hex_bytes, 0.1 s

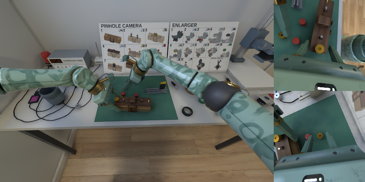R -57 429 424, -54 84 8, 13 -1 99, 43. L -89 438 300, 61 79 -4, -5 -1 -100, 66. Base. Head 2 49. Camera 474, 0 76 66, 100 0 0

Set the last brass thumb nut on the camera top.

7EC80183B800800800AA780080080080080080065B800800800800800
